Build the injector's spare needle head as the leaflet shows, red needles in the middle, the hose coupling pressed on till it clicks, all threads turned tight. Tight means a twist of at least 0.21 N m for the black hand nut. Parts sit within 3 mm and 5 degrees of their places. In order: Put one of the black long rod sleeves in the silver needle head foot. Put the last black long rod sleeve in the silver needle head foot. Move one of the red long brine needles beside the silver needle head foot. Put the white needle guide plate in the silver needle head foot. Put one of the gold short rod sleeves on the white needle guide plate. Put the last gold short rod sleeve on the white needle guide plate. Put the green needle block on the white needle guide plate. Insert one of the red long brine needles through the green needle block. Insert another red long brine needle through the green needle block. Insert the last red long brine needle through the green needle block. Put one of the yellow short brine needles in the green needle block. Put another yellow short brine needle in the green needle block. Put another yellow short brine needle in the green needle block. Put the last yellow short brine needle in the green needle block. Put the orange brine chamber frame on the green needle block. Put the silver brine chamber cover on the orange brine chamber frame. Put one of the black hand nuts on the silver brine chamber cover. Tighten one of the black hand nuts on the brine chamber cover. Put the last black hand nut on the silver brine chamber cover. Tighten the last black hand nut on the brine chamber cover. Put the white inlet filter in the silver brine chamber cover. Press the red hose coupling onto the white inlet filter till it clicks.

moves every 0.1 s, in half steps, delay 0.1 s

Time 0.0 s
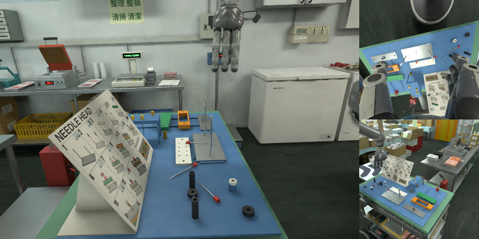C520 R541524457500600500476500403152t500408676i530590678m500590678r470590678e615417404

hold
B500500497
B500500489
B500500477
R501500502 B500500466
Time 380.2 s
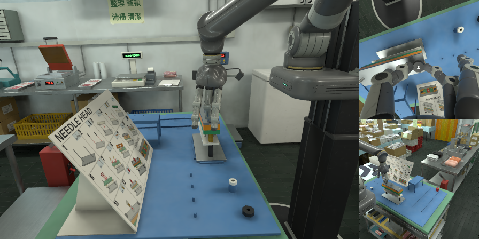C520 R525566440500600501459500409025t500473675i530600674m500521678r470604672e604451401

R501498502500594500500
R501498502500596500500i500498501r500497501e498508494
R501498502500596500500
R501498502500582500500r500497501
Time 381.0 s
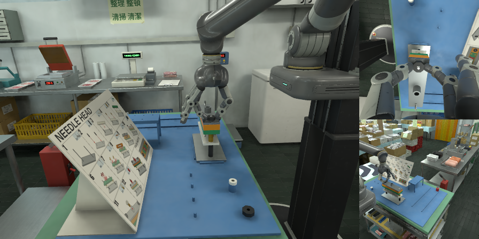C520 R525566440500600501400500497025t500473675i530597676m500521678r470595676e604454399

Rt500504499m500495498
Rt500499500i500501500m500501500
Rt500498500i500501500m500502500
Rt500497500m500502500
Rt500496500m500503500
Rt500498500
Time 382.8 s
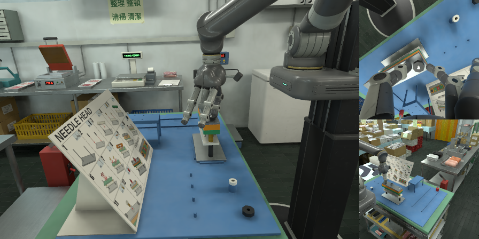C520 R526566440500600500453500411036t500470676i530624657m500528678r470624658e604451401

R500500500500404500500r500501499
R501500502500402500500e502492506
R501500502500404500500
R500500500500404500500
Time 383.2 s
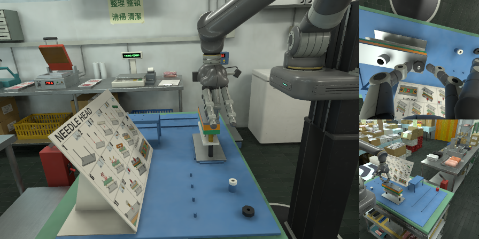C520 R526566440500600500526500403036t500470676i530624657m500528678r470623658e604450402

R500498500498404501500e501488509
R501498502498402501500
R503500501501402502500
R500500500501404502500
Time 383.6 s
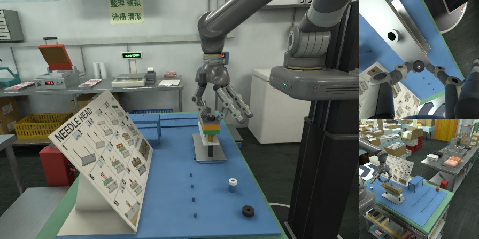C520 R526566440500600500585500447036t500470676i530624657m500528678r470623658e603447405

R500500500500404500500
R499500503500404500500e493486512
R501500502500430500500
R501500502500470500500
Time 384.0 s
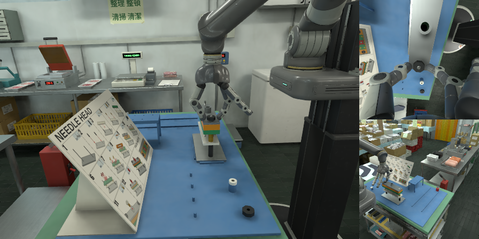C520 R526566440500600500599500516036t500470676i530624657m500528678r470623658e602444408

R500500500500494500500
hold
Rm500498500
Rt500505500m500494500
R500498500
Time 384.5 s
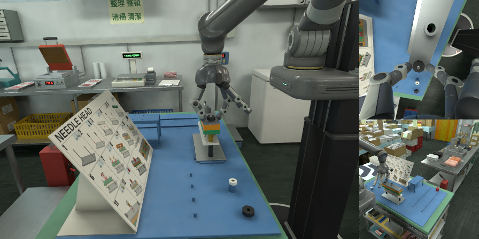C520 R526566440500600500597500523035t500470676i530624657m500527678r470623658e602443408

R501498502500506500500t500505500m500494500
R503500501500514500500t500499500m500494500
R502500499500532500500t500503499i500499501m500495498r500501499
R500500500500550500500t500507498i500494505m500491496r500498502
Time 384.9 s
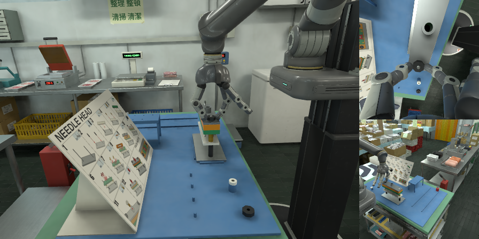C520 R526566440500600500599500514027t500472676i530625657m500522679r470623658e602443408

R498500501500570500500t500511497i500493506m500488495r500494505
R500500500500586500500t500510497i500492506r500491507
R500498500500594500500i500492506m500487496r500491507e507520481
R500498500502596499500i500492506r500494504
